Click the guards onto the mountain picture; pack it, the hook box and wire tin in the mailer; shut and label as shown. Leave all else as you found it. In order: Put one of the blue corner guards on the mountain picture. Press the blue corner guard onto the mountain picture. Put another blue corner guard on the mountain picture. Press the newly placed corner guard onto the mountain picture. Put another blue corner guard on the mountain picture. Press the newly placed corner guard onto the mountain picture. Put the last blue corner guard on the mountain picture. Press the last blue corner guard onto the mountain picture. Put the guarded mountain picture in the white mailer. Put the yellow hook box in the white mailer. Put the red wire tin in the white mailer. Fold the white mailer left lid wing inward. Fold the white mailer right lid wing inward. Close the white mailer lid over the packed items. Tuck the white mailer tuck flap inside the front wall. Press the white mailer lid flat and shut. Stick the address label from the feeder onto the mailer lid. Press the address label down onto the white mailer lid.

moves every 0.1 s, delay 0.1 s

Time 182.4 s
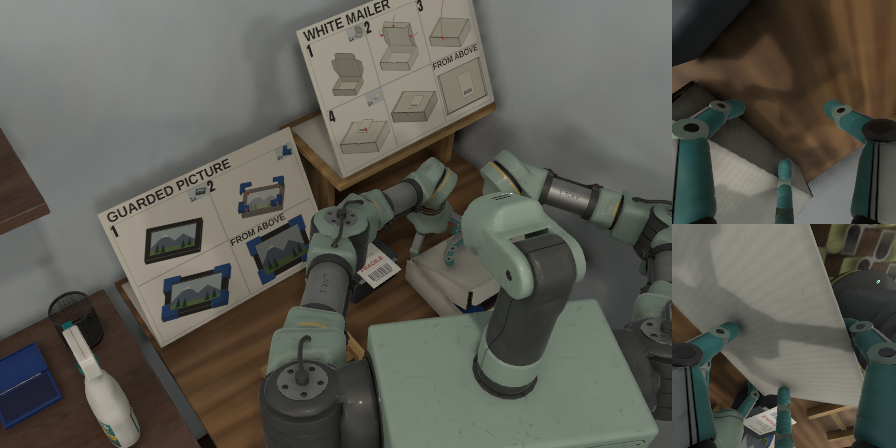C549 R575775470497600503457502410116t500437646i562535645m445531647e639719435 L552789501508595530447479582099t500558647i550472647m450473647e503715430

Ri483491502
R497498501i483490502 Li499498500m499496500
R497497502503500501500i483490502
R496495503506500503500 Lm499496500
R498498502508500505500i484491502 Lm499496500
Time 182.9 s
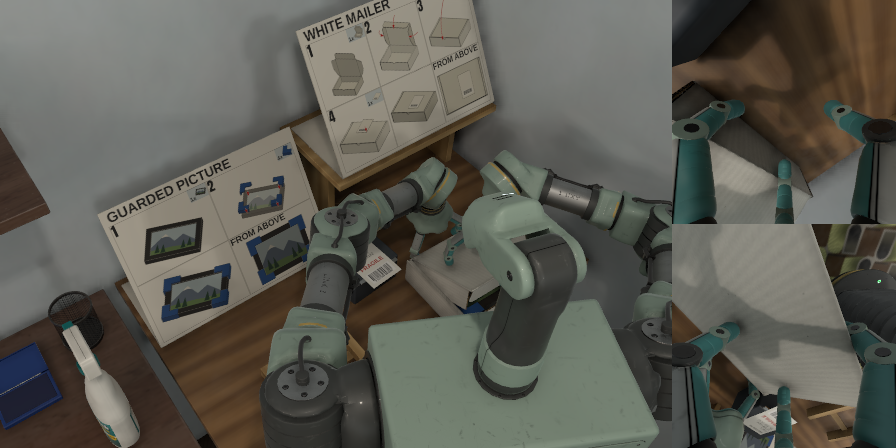C549 R575775471497600505457503410112t500437646i557532646m445531647e639719435 L552789501508595530447479582099t500558647i550472647m450472647e503715430

R500503498510500506500
R502509495510500506500e518512485 Li500498500m500495500
R503511492509500506500i486492501e518510485
R505510491
R506509489502500501500 Li500497499
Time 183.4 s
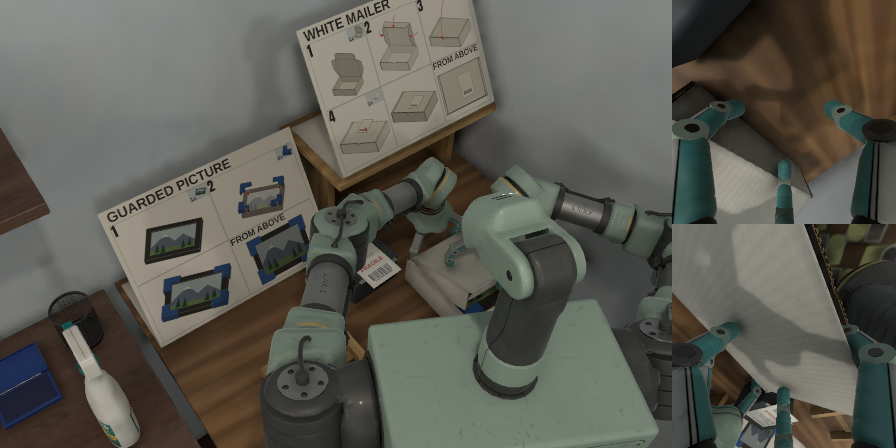C549 R575777470489598516456509411107t500437646i550529647m444531646e644722431 L552789501508595530447479582100t500558647i550471647m450472647e503715430

R506509489497500498500i492496501m502501500 Lm500495499
R506508489493500495500i494497500m504502500
R505507490492500495500t500502501i496498501
Ri497498500m506503501 Li501501501
Rt500503501i497498500 Li500502501m500498500
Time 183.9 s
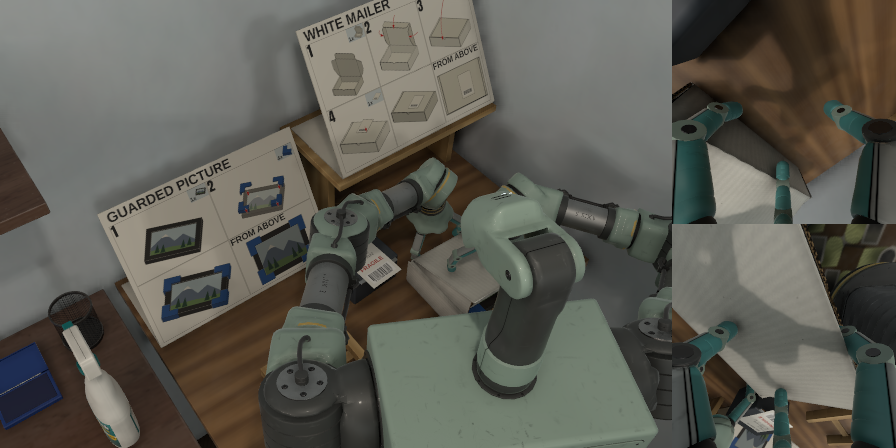C549 R577779467491599514457508410111t500434646i550529648m441529646e646723430 L552789500509595530447479582102t500558647i550469646m449469646e503715430

Rt500504501i497498499m508503501 Lm500499500
Rt500505501m509503501
Ri496497500m510504502 Lm500499500
Rt500506501i495497500m511504502 Lm500500501
Rt500506501i495496500m511504502
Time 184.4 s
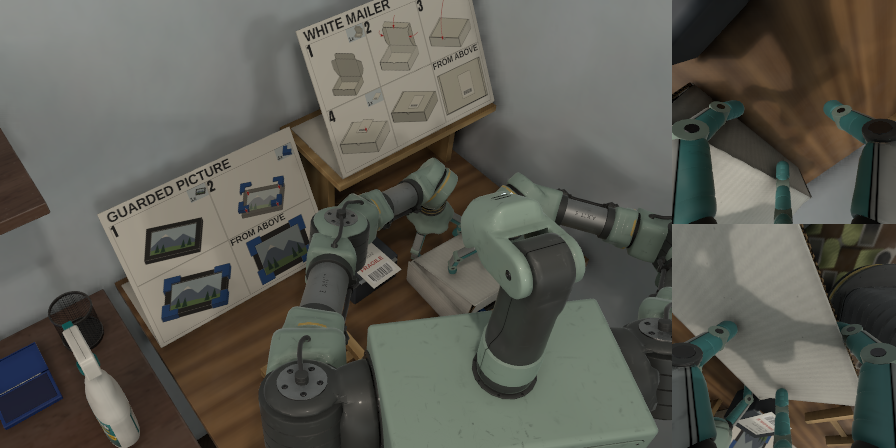C549 R577779467491599513457508410114t500434647i555532647m441530646e646722430 L552789500509595530447479582101t500558647i550471647m450469646e503715430

Rt500507500m512504501 Lm500501500
Rm512504501
Ri493495500m513503501
Lm500501500
Rt500505501m513502501
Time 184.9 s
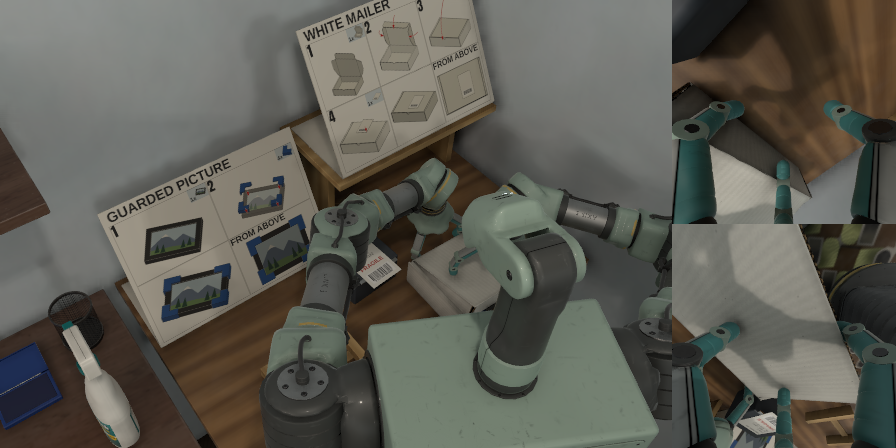C549 R577779467491599512456507410113t500437647i556533646m444533647e646723430 L552790500508595530447479582100t500558647i550471647m450471647e503715430

Ri492494500
R501503494497499497500
R503503492496499497500i491494500m513501501
R504504490493499495500
R504506490490499493500i491494500m514500500
R503506492487499491500i491495500
R502506493486499489500t500503500i491495500m511499500
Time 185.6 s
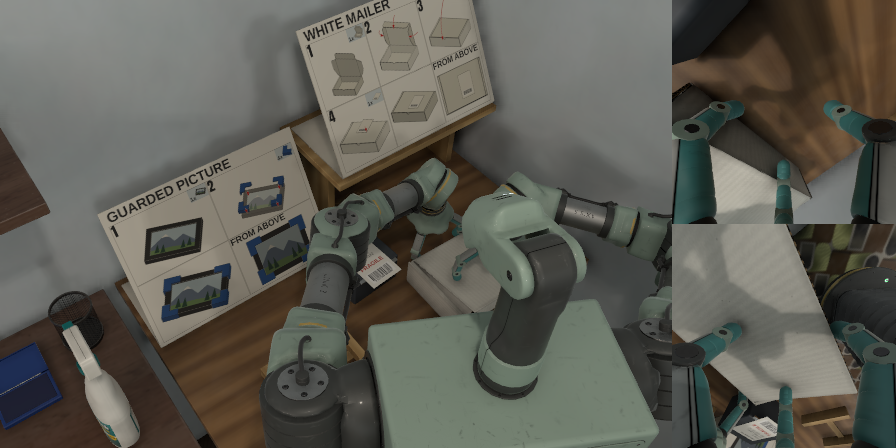C549 R579780465495600507457504410108t500439647i555531646m448534647e646722430 L552789500508595530447479582100t500558647i550471647m450471647e503715430

R501504496484500488500t500502500
R499501498484500488500t500501500m504500501
R497497502t500498500i501501501m502501501
R493494507495500496500t500497500i506504501m500501501
R491496511502500501500t500496499i506504500m497501500
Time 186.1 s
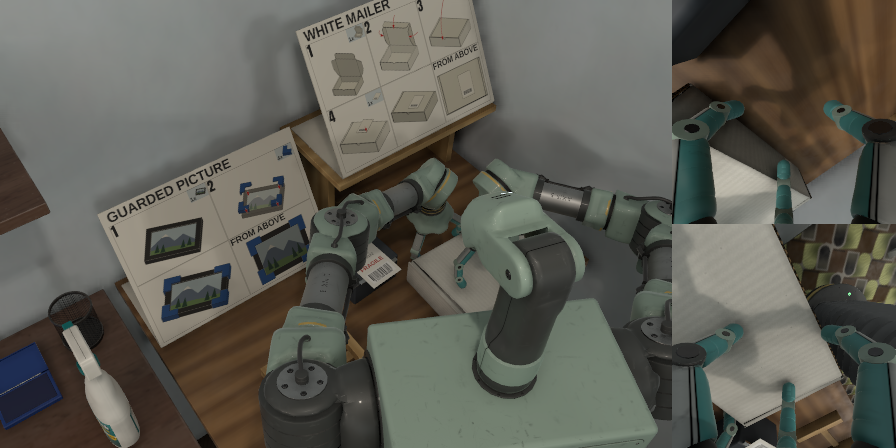C549 R579781464508599488457493410098t500440647i549528647m456534647e637718437 L552790500508595530447479582100t500558647i550471647m450471647e503715430

R490499513506500504500i505503500m492498500
R491504510508500505500m491497500 L498496499
R493508507507500504500m493498499 L496494502
R496509503505500503500 L495486503
R498510501 L495476503
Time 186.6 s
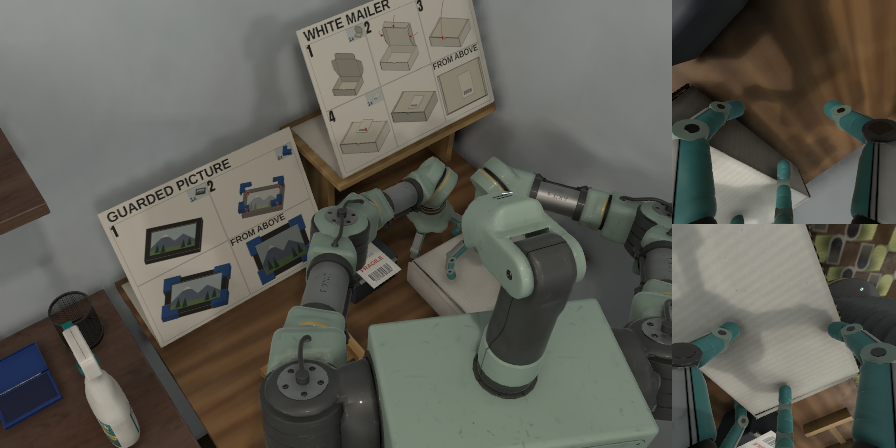C549 R576782469503600495457497410108t500437646i555531647m449532647e635719437 L552789501508595530447479582100t500558647i550471647m450471647e503714430

R499509500501500500500m496499500 L496465502
Rm495499501 L497458501
Rt500500501 L498464499
Rm494498501 L498477499
hold
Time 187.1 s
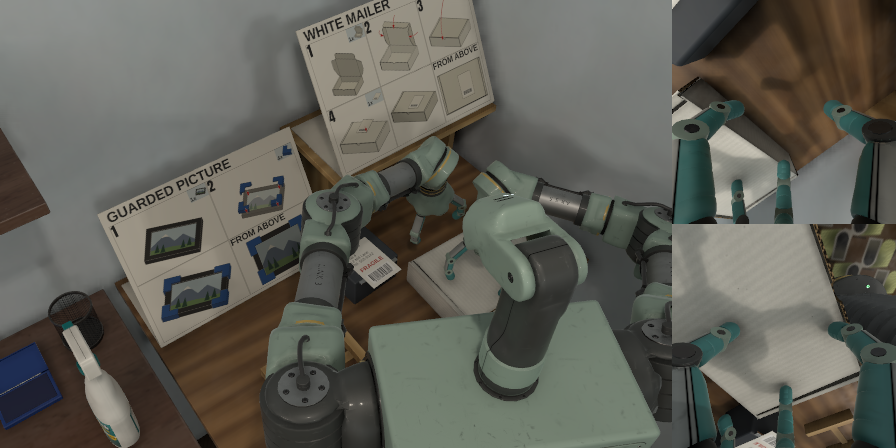C549 R576783469501600497457498410108t500437646i555531647m449533647e636721436 L551776502508595530447478582100t500558647i550471647m450471647e500707432

R499505499m493497500
Rm492497500
Rt500499500m491497500
hold
Rm492497500
hold
L498499500
hold
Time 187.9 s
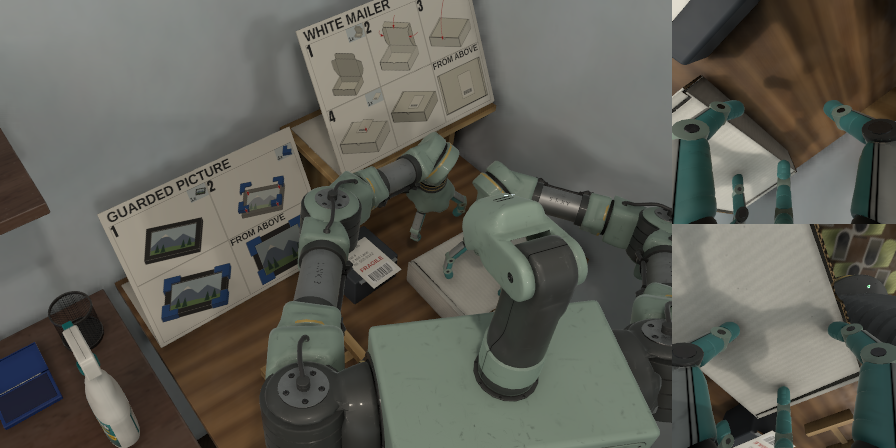C549 R575783469501600497457498410110t500437647i555531647m445531647e636721436 L551775502508595530447478582100t500558647i550471647m450471647e499706432

hold
Rm494499499
Rm495499499
hold
Rm498500500
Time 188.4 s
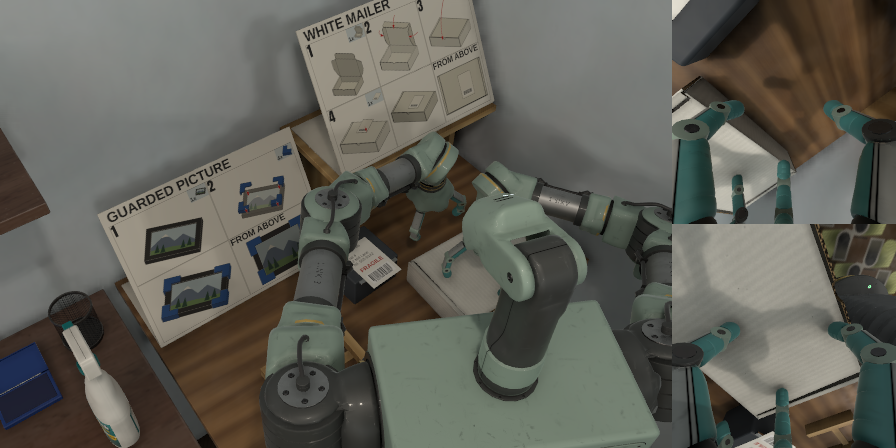C549 R575783469501600498457499410112t500437647i555531647m442531646e636721436 L551775502508595530447479582100t500558647i550471647m450471647e500706432

R499498499499496500500t500506500i495497500m507498501 L496498494
R499484498499487502500t500512500i490495500m513495501 L487495481498500501500
R498468498501474505500t500511500i490495500 L476492464496500501500e454496501
R495453497504460510500t500507500i490495500m511495500 L463492446494500502500
R489448495507448513500t500503500i490494500m511495500 L455493434492500502500
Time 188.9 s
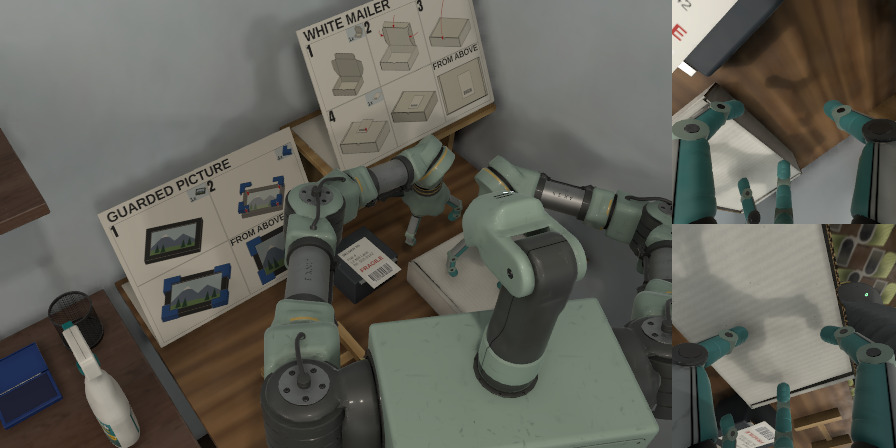C549 R575779470498600498472498404090t500448647i546527647m453526647e637718437 L547774497508596528448480583100t500558647i550471647m450471647e493705433

R479452493510441514500t500503500i490494500m511495500 L448495430491500502500
R469460493513439514500t500505500i490494500m511494500 L441497433490500503500
R460471493515439513500t500510500i489494500m510494500 L432499443490500503500
R454481492518439512500t500512500i489494500m510494500 L424499456489500503500
R450489492521439511500t500512500i490494500m510494500 L418500470489500503500
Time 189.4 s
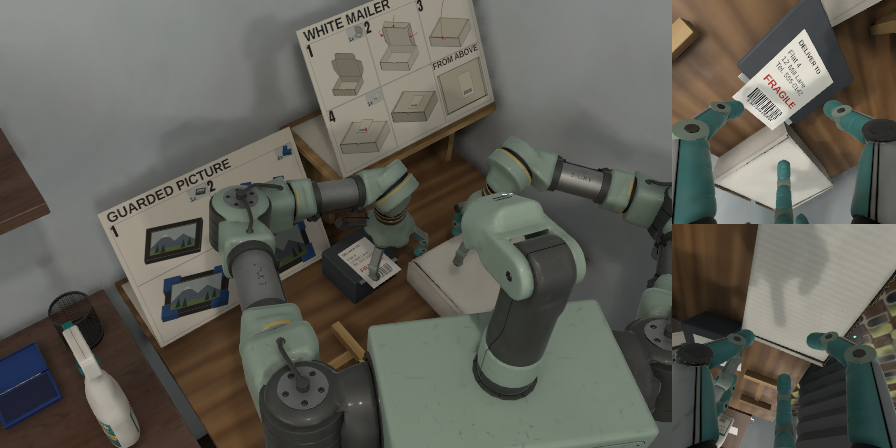C549 R565763468479598504547514413062t500456647i531518647m468519647e642709437 L525773472504598518448487585100t500558647i550471647m450471647e465701429

R448495491524440511500t500512500i495497500m504497500 L414499480489500503500
R447499491526441510500t500512500i496498500m505497500 L412499488490500503500
R448503490528442510500t500508498i488493495m512493496 L416498492491500502500
R450508490531443509500t500502500i499499500m502499500 L427498494492500502500
R454516491533444508500t500505499i494496498m506497498 L444499495
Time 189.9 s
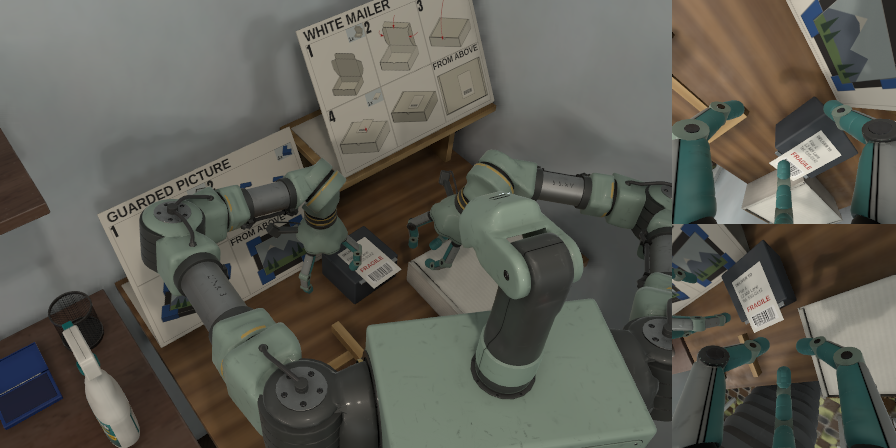C549 R544762465459591510589542482031t500473646i519511645m480511645e636711439 L492773465501600504448497586100t500558647i550471647m450471647e442698418

R461526492536446508500t500514495i486492493m514492493 L466499497
R470536494536449507500t500501501i503502501m498502501 L484499498498500501500
R482541495534456506500t500496502
R491540497528466504500
R497531497519479503500
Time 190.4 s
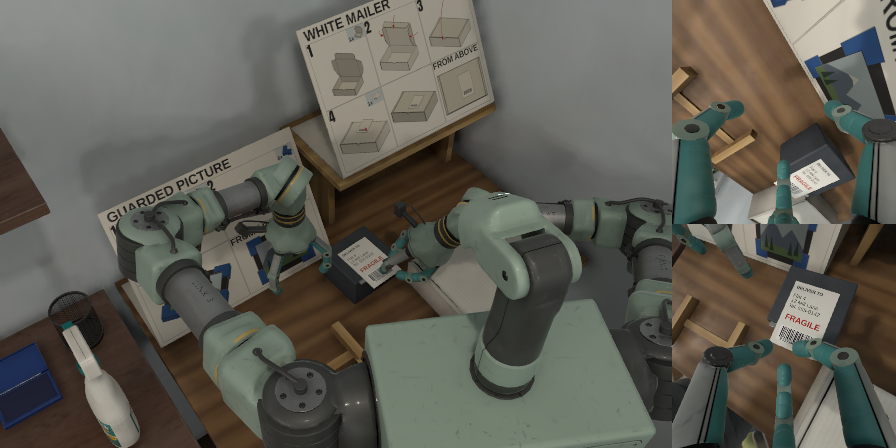C549 R530773463442580516569539561030t500476646i519511646m481512646e633719438 L481773464500600500448500586100t500558647i550471647m450471647e435696413

R500521498
R500513499504496501500m499500500
R500508499
R500505499
hold
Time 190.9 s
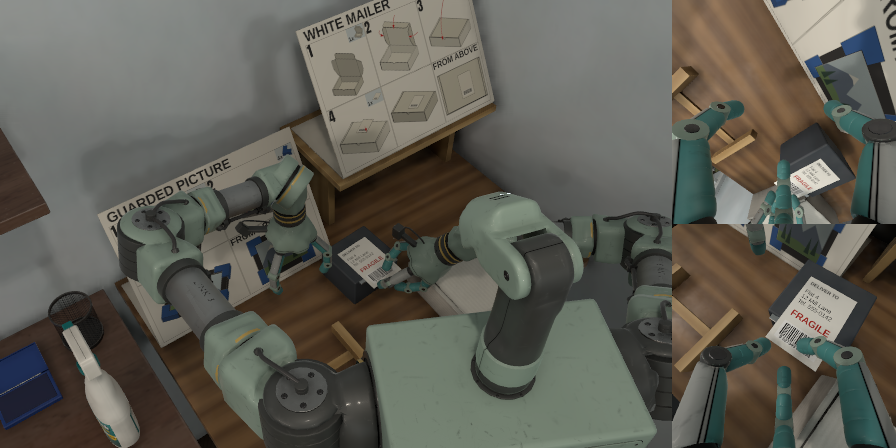C549 R529781463438576517559532574035t500474647i522513647m478513646e633724436 L481773464500600500448500586100t500558647i550471647m450471647e435696413

R501501498
hold
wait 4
R501499500
L502498499
hold
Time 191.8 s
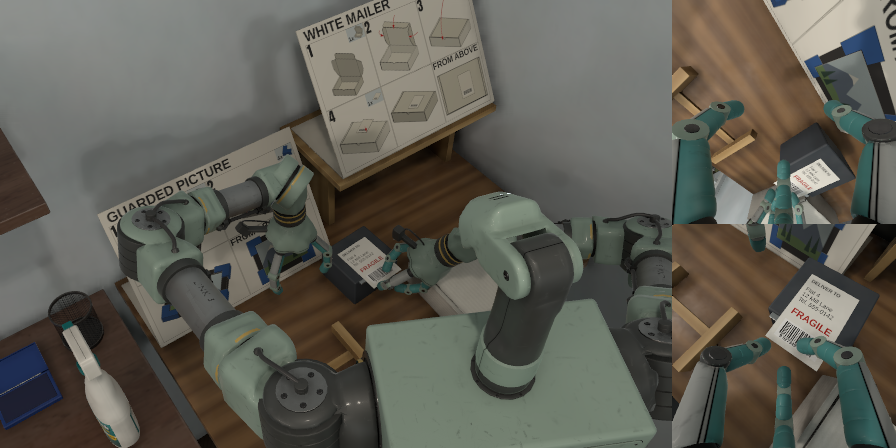C549 R529782463438576517559532574035t500474647i522513647m478513646e633725435 L481773464500600500448500586100t500558647i550471647m450471647e435696413

hold
hold
R501499499
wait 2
R495498504
R490498508
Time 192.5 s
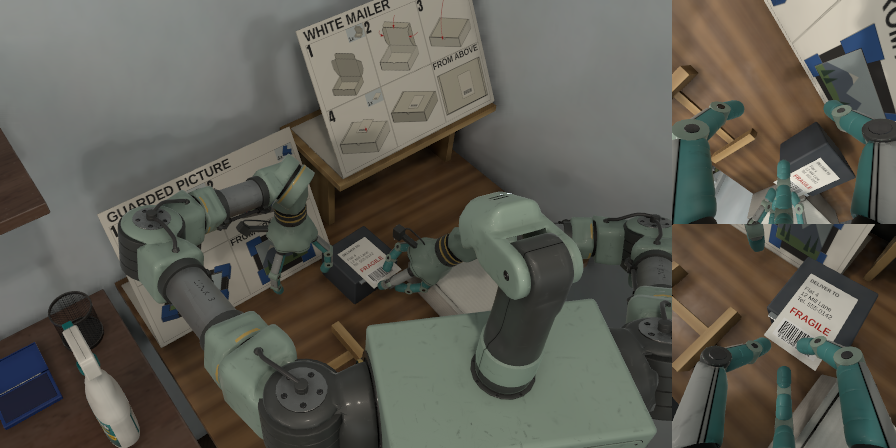C549 R530782463438576517559532574035t500474647i522513647m478513646e634725435 L481773464500600500448500586100t500558647i550471647m450471647e436696413

R486497512
R485497513
R488497511
R491498508
hold
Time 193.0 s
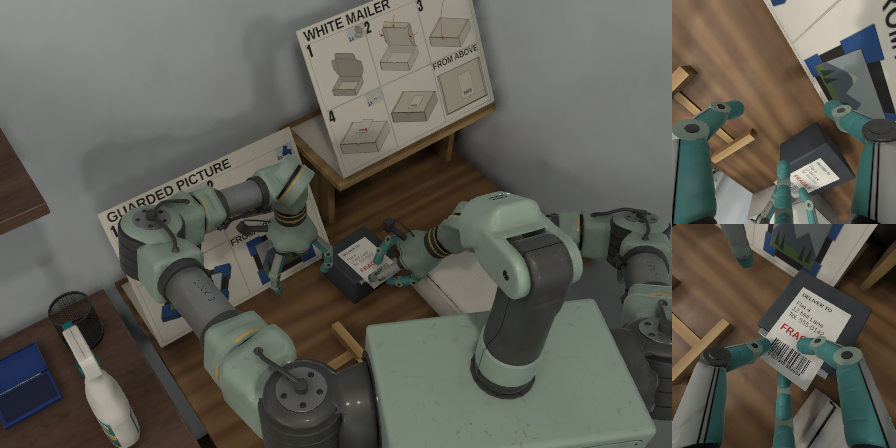C549 R525782468438577517559532574035t500474647i522513647m478513646e628724438 L481773464500600500448500586100t500558647i550471647m450471647e436696413

R498499502
hold
hold
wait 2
R502498498t500505500i496498500m507496500
R503498497m508495500
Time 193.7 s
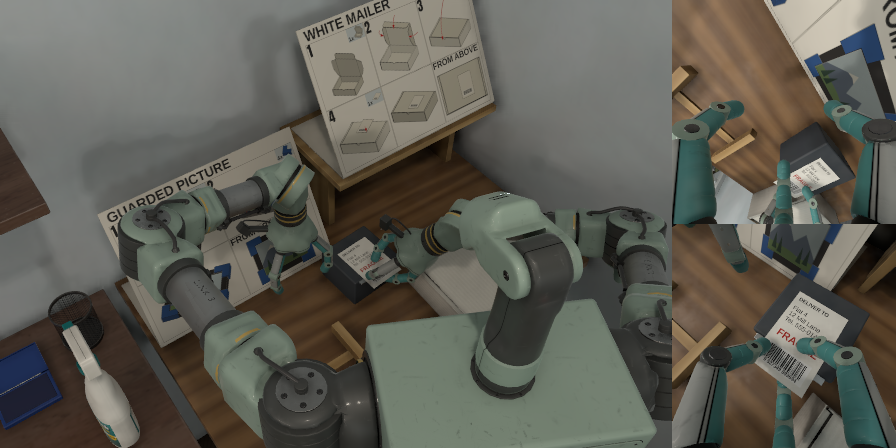C549 R524782469438576517559532574035t500474647i522513647m478513646e627724438 L481773464500600500448500586100t500558647i550471647m450471647e436696413

R505498496t500506500i496497500m504498500
R505498496t500506500i496497500m504498500
R505498496i496497500
R505498496t500502499i497499499m503498499
R504498497t500506497i492496496m509495496
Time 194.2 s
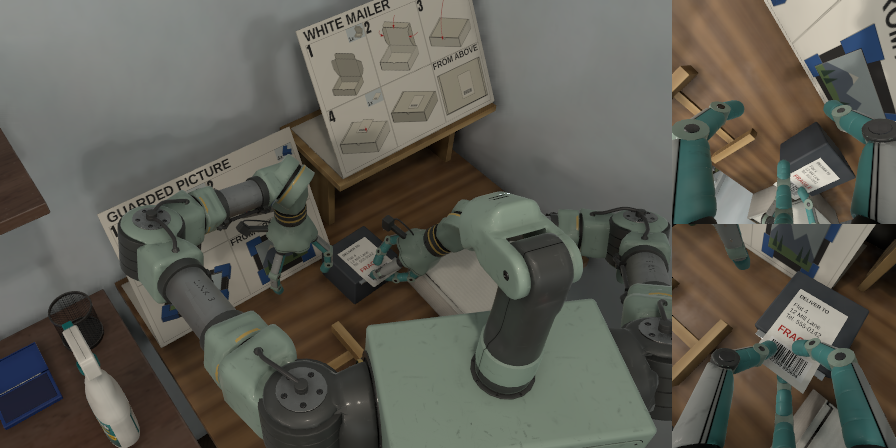C549 R525782468438576517559532574020t500483647i516509647m485509647e628724438 L481773464500600500448500586100t500558647i550471647m450471647e436696413

R504498497t500502499i498499499m502499499
R504498497t500505498i495497498m506496497
Rt500509496i492495496m510493494
Rt500511495i488493494m513492492
Rt500509496i491496495m512492493
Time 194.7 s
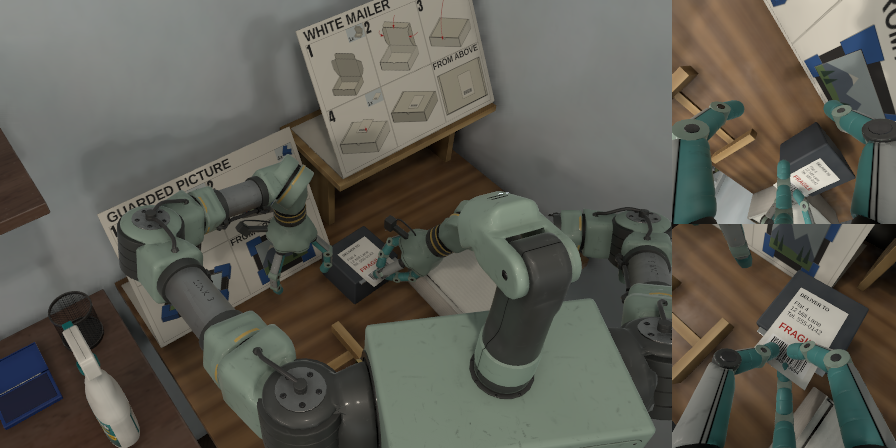C549 R526781468438576517559532574011t500486645i510505644m488508646e629724437 L481773464500600500448500586100t500558647i550471647m450471647e435696413

Rt500507497i497499498m510493494
Rt500504499i501502501m507494496
Rt500502500i504503503m505496497
Rt500500501i505503504m503497498
Rt500505501i502501502m502498501
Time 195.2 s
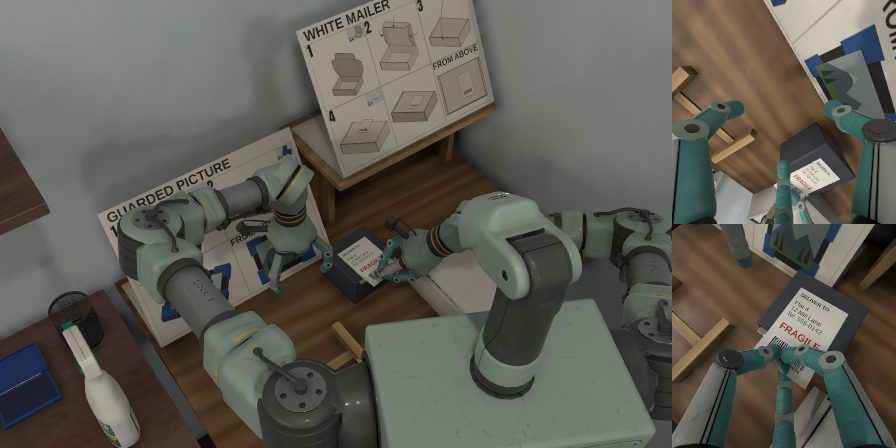C549 R526781468437576517559533574005t500489645i505503642m488508646e630724437 L481773464500600500448500586100t500558647i550471647m450471647e435696413

Ri499500500
Rm502498500
R501499499t500505500
Rt500507499m502497499
Rt500508498
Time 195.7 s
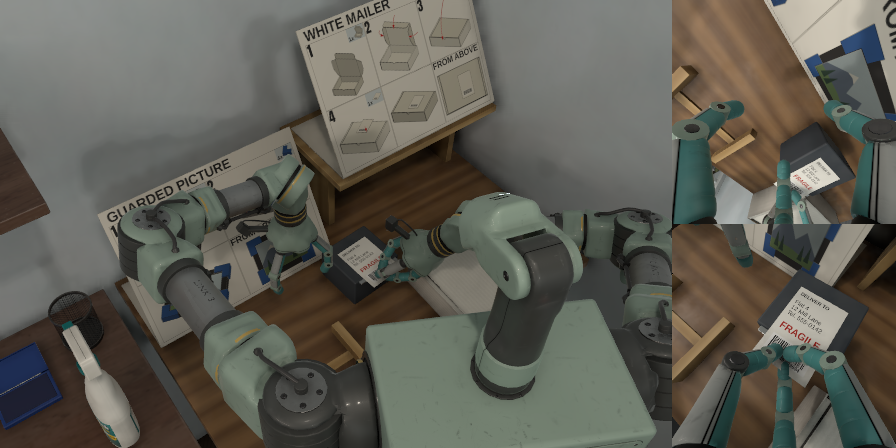C549 R526781468437576517559532574007t500490647i507504643m487509649e630724437 L481773464500600500448500586100t500558647i550471647m450471647e436696413

Rt500510496i500499499m503497499
hold
hold
Rt500500498
Rt500497499m504497499
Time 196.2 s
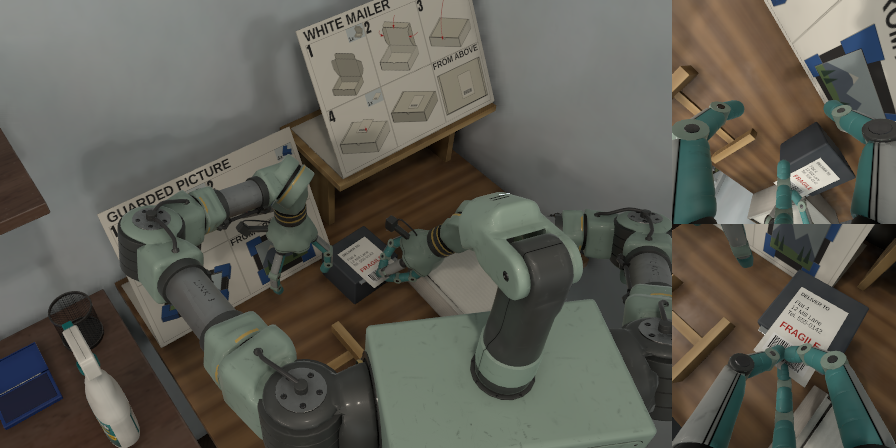C549 R526781468437576517559533574006t500494647i507505643m485510650e630724437 L481773464500600500448500586100t500558647i550471647m450471647e436696413

Rt500497498m503498499
Rt500498498
Rt500501498m502499500
Rt500504499
Rt500504500m501499500
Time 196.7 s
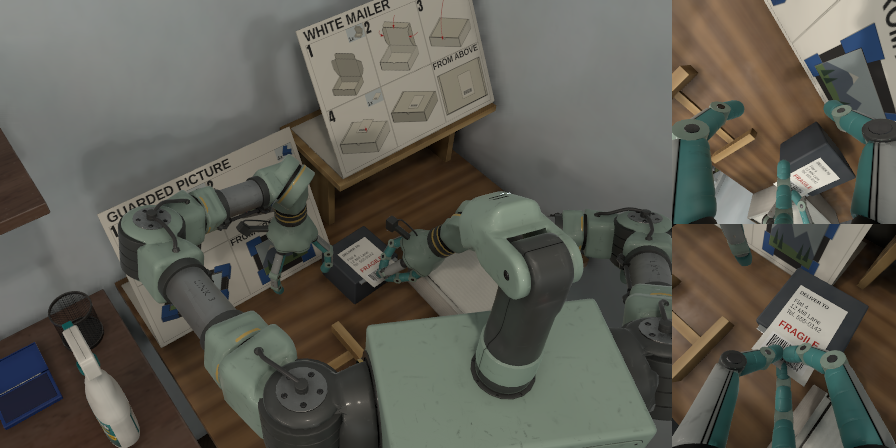C549 R526781468438577517560532574006t500491645i507504642m486507649e630724437 L481773464500600500448500586100t500558647i550471647m450471647e436696413

Rt500502501m501498500
Rt500503501
R499499499
Rt500504500
Rt500504499m502498500
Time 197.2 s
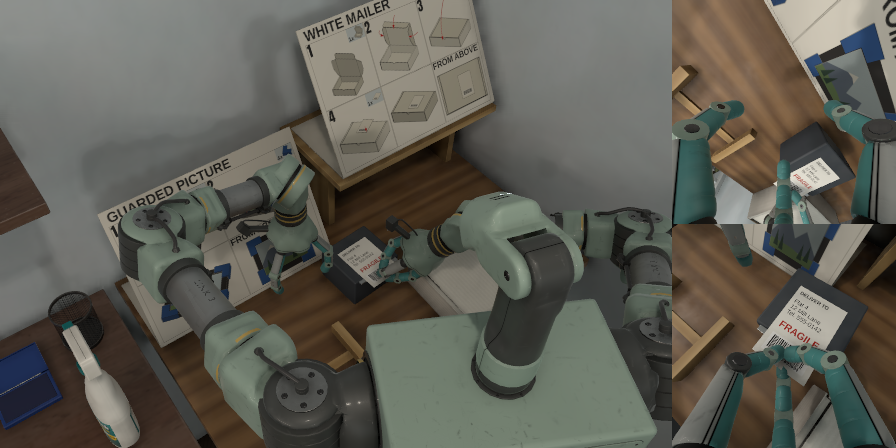C549 R526781468438576517559532574006t500493647i507505643m484508651e630724437 L481773464500600500448500586100t500558647i550471647m450471647e436696413

R499499499t500503498
Rt500502497
hold
Rt500499500
R499497498m502498500
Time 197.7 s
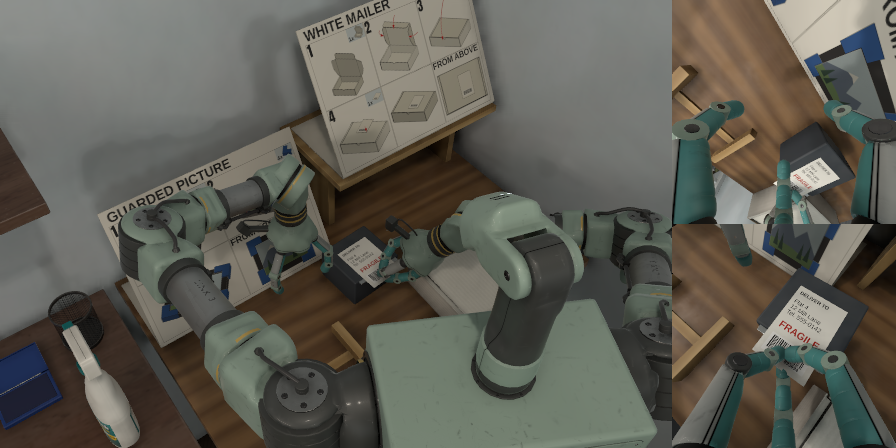C549 R526781468438577517559532574006t500494645i507505643m484508652e629724437 L481773464500600500448500586100t500558647i550471647m450471647e436696413

R499494498
R499490498
R499486499
R499483499m501498500
R500480499t500501499i499499500
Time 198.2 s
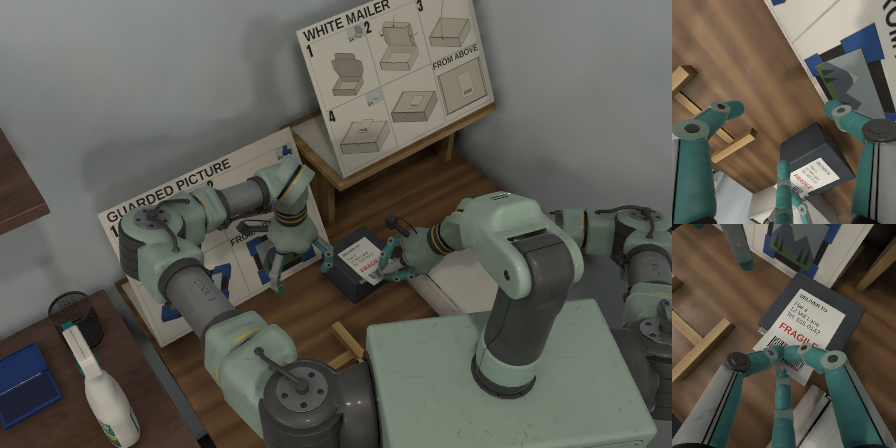C549 R526779468438577517559532574006t500493646i507504643m485507652e630723438 L481773464500600500448500586100t500558647i550471647m450471647e436696413

R502473499i498498500
R503463499i497498500
R510453501497503502500i497498500
R520448504493507504500i498498501
R533451507489511507500i499499501
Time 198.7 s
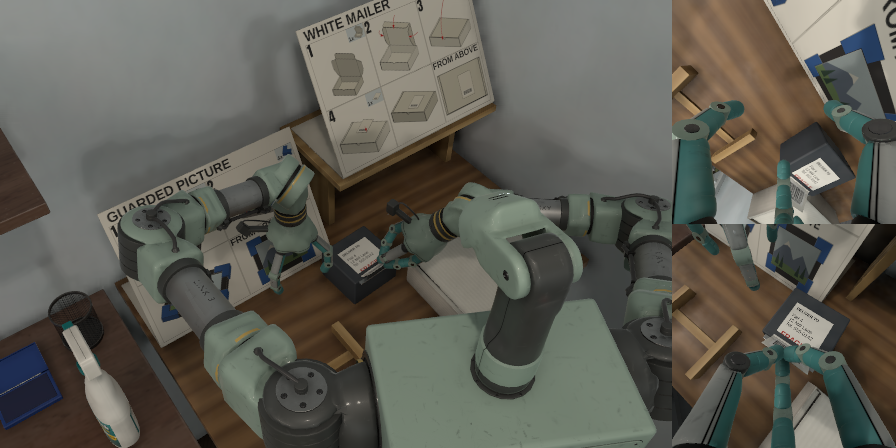C549 R527768468438576517560533573005t500492646i506504644m485506652e631716440 L481773464500600500448500586100t500558647i550471647m450471647e435696413

R546461510487513508500i499499501
R556473512485514509500
R562483514484514509500
R565489515484514509500
R566492515484514509500
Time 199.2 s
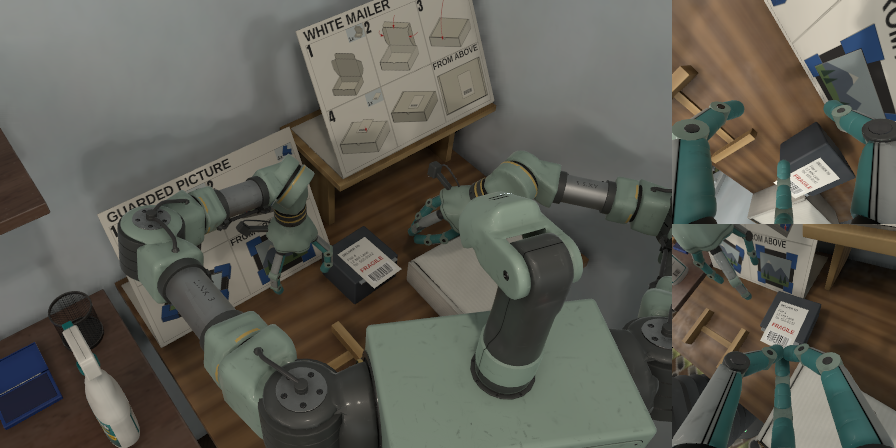C549 R544754472433573515567550555005t500492646i506504646m485506652e647711434 L481773464500600500448500586100t500558647i550471647m450471647e435696413

R566493515484514509500
R565494515484514509500
R562494515485513509500
R557495513486511508500
R544497510489508506500
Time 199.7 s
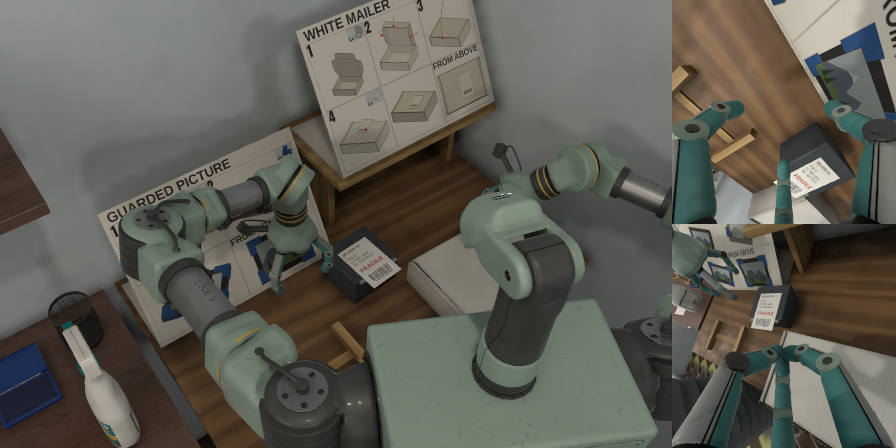C549 R569751479427567513568568529005t500492646i506504646m485506652e663710422 L481773464500600500448500586100t500558647i550471647m450471647e436696413

R527502505
R512506502
R503508500
R500506499
R499503499
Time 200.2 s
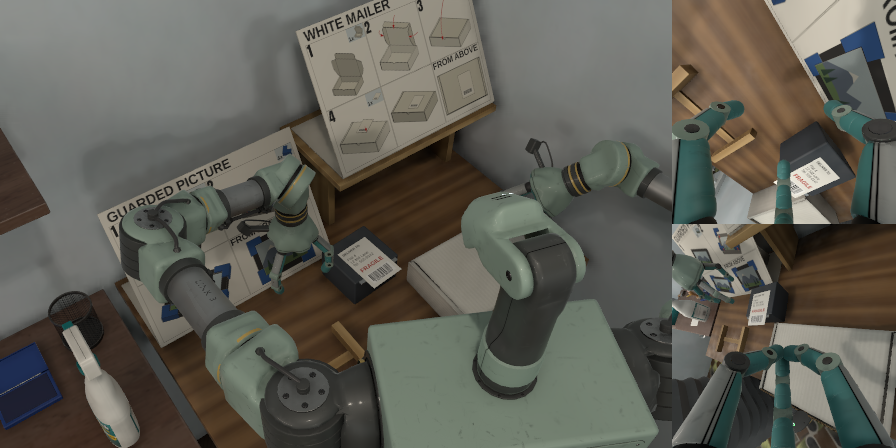C549 R581753482424564511565574518005t500492646i506504646m485506652e667711417 L482773464500600500448500586100t500558647i550471647m450471647e436696413

R499502498
L500499498
hold
hold
hold
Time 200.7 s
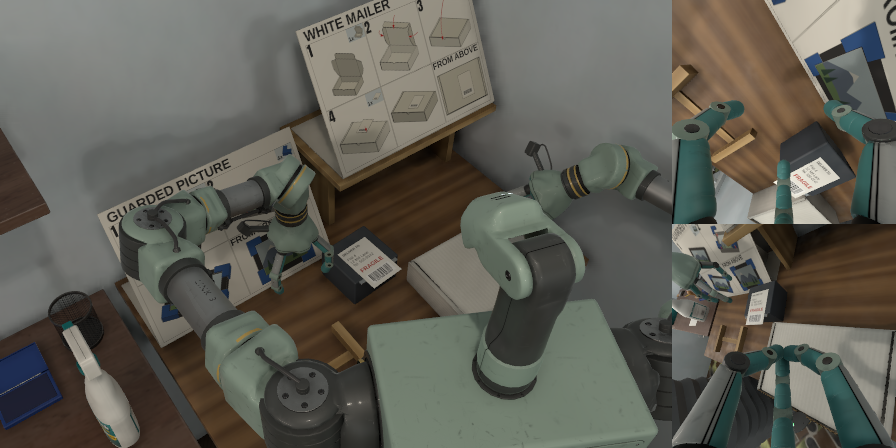C549 R580754482424565511565573518005t500492646i506504646m485506652e666711417 L482773464500600500448500586100t500558647i550471647m450471647e436696413

R482505493505497498500t500493500i508504501m501502494
R464513487509493495500t500484500i515508501m494506494
R443521480515488492500t500483501i516509501m491507496
R431526475519485490500t500489500
R423528473522483489500
R420529471522481488500
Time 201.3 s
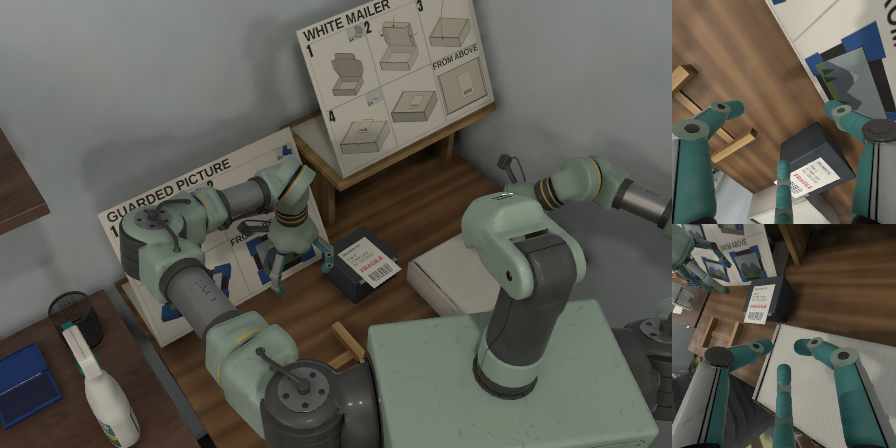C549 R567760477428568512568566533032t500475647i521512647m479512647e661714422 L482773464500600500448500586100t500558647i550471647m450471647e436696413

R419530471522480488500
R421530471521481488500
R432530475519483490500
R446529479515486492500
R466524487
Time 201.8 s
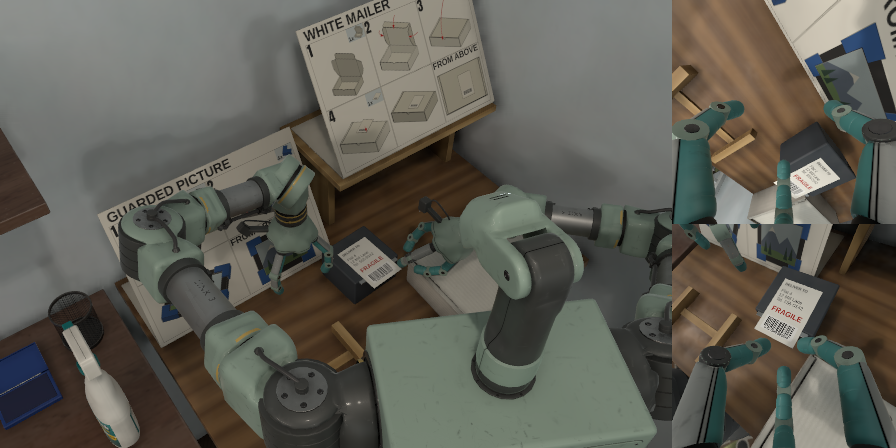C549 R536773467436575515563541566036t500474646i523513647m477513647e641721434 L481773464500600500448500586100t500558647i550471647m450471647e436696413

R482518492505495497500
R494512496
R499508498
R501505499
R501503499
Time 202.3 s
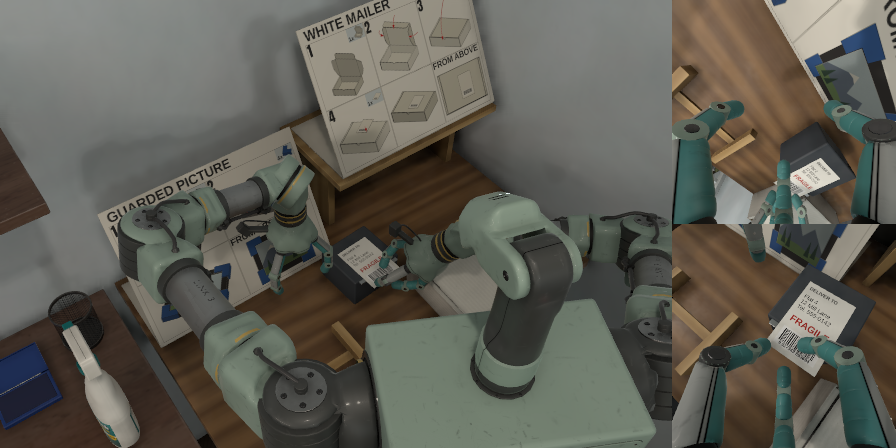C549 R528781464438577517559532574036t500474646i523513647m477513647e632725436 L481773464500600500448500586100t500558647i550471647m450471647e436696413

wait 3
R500499499
hold
hold
R496499504
R492499509
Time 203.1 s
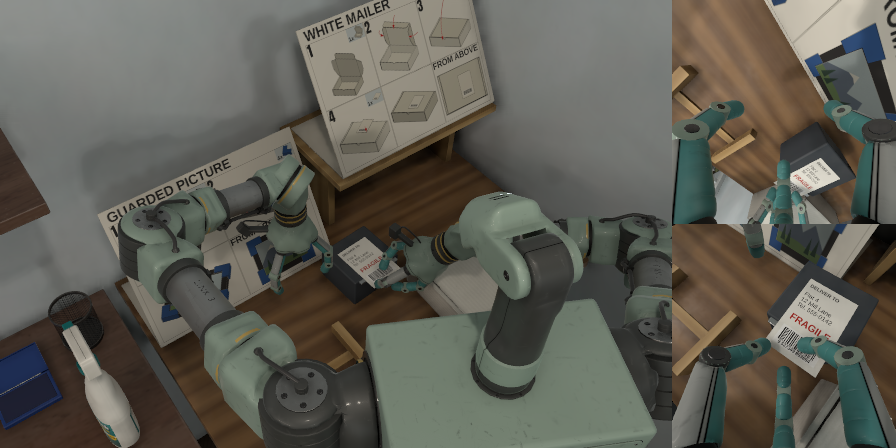C549 R528782464438577517559532574036t500474646i523513647m477513647e632726436 L481773464500600500448500586100t500558647i550471647m450471647e435696413

R489499512
R489499513
R491498510
R493498508
hold
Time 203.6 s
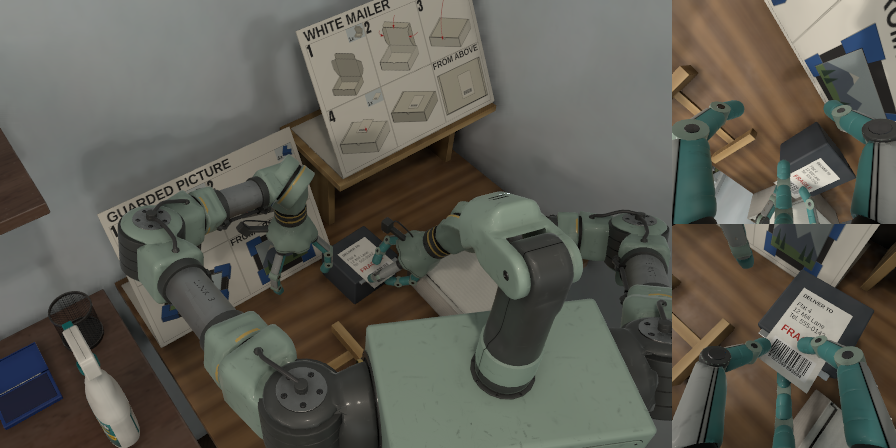C549 R524782468438577516559532574036t500474646i523513647m477513647e627725437 L481773464500600500448500586100t500558647i550471647m450471647e436696413

R498498502
hold
hold
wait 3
R501499498
hold
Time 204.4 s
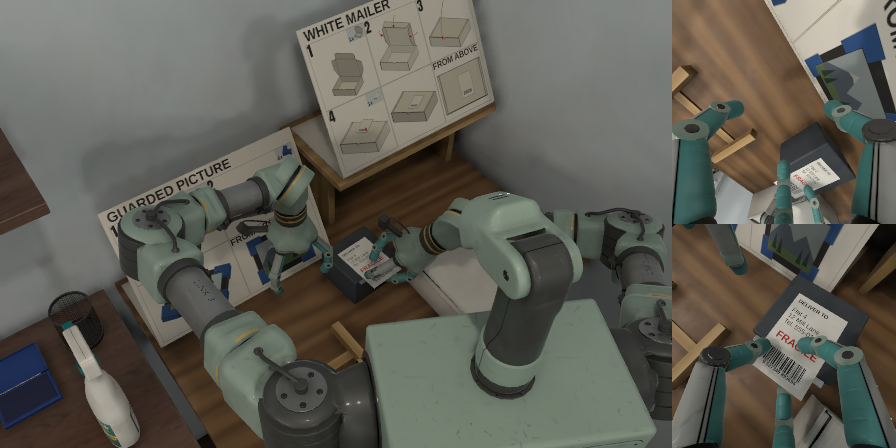C549 R523782469438577517559532574036t500474646i523513647m477513647e626725438 L481773464500600500448500586100t500558647i550471647m450471647e435696413

hold
R503499498t500508501i495497500m505497500
R504498498t500510501
R504498498t500505500m505497500
R504498497t500504500i495497500m505497500
R504498497t500502499i497499499m502499499
R504498497t500506498i495497498m505497497
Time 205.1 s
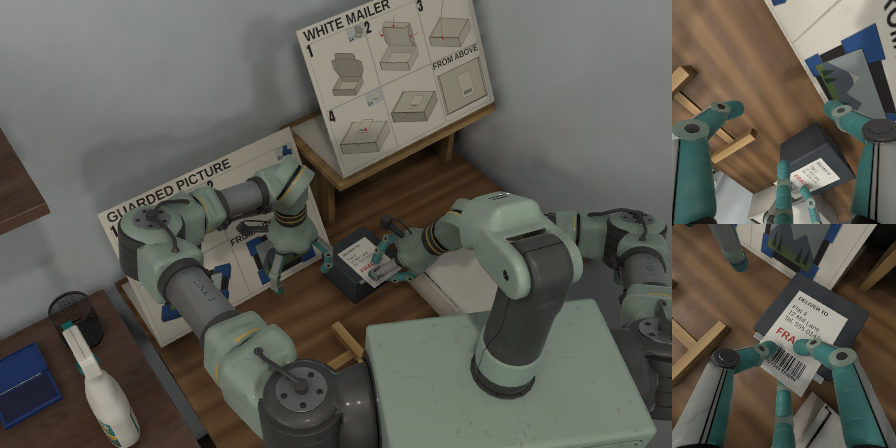C549 R524782469438577517559532574023t500482647i518510647m483510647e627725438 L481773464500600500448500586100t500558647i550471647m450471647e435696413

R504498497t500501500i498499500m502499500
R503497497t500503499i496498499m505497499
R503498498t500507497i492495496m510494495
Rt500506497i493496496m509495495
Rt500503499i499499499m504497497
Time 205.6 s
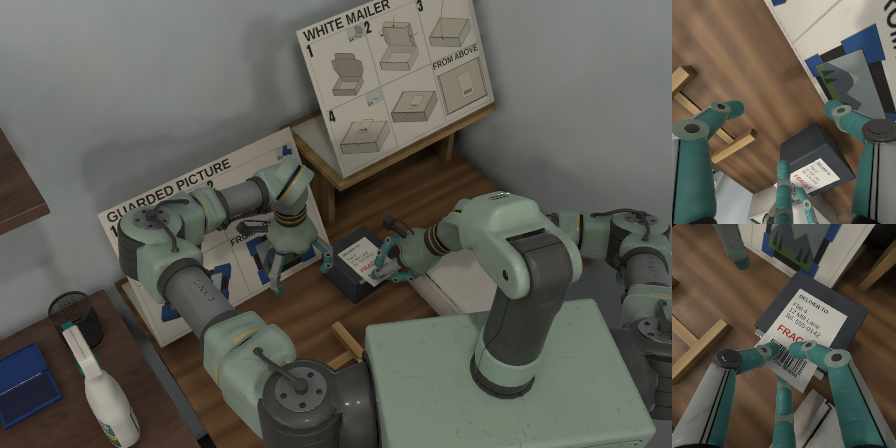C549 R525781469438577517559532574013t500486646i511507645m486509647e628725437 L481773464500600500448500586100t500558647i550471647m450471647e435696413

Rm504497498
hold
Ri501501501
Ri501501501m503498498
Rt500501500i502501502m502498499
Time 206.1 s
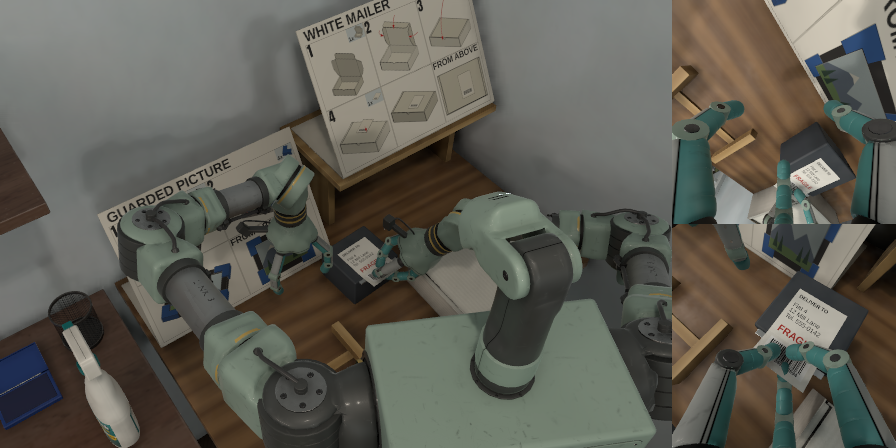C549 R525781469438576516559532574011t500487646i510506644m487508646e628725437 L481773464500600500448500586100t500558647i550471647m450471647e435696413

Rt500505500i496498500m503497500
Ri496498500
Rt500505500i496498500
Ri496498500m505497498
R501499499t500503499i498498500
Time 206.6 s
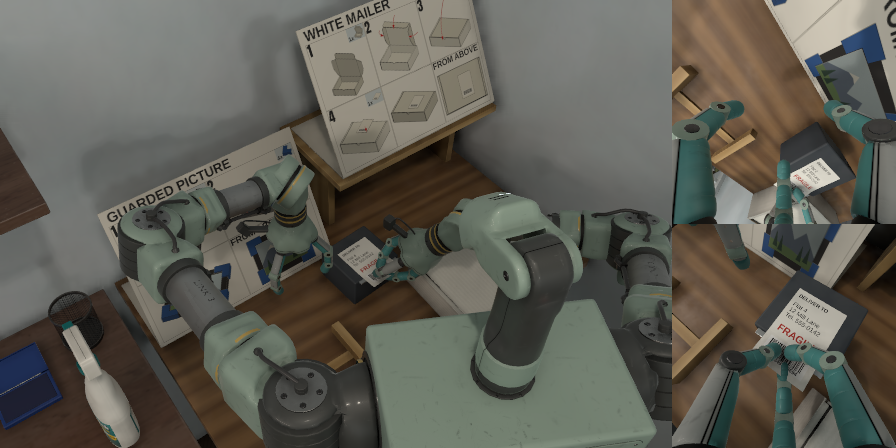C549 R525781469438576516559532574009t500488647i508505645m486509648e628725437 L481773464500600500448500586100t500558647i550471647m450471647e436696413

hold
Ri498499500
Ri499500501
hold
Ri499501500
